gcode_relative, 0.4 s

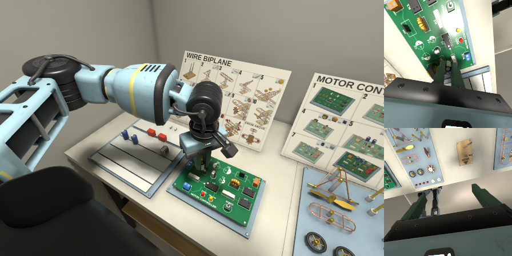R 413 -384 325, 0 0 -100, 0 -100 0, 110. L 453 181 80, 0 0 -100, -83 56 0, 15. Base. Head 31 41. Camera 174 44 489, 64 39 -66, 52 -85 0

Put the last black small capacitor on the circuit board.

T2 G91 G1 X20.1 Y-55.4 Z-10.7 A0.0 B0.2 C30.7 S9.6
